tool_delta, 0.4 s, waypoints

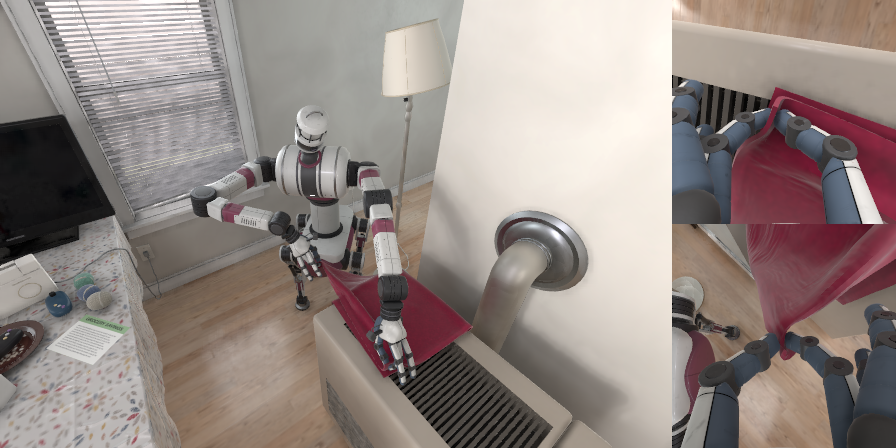R -100 858 952, 57 82 -5, -12 2 -99, 0, tips 0 -11 145, 23 78 145, 0 6 148, -23 78 145. L 125 867 515, -7 90 -42, -65 28 71, 0, tips 0 -1 142, 23 -78 145, 0 -15 146, -23 -78 145. Camera 1615, -2 57 82, 100 3 0

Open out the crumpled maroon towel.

R500500500t500513494i500500500m500474485r500500500 L501498498500499499556t500557509i500482489m500459505r500482489
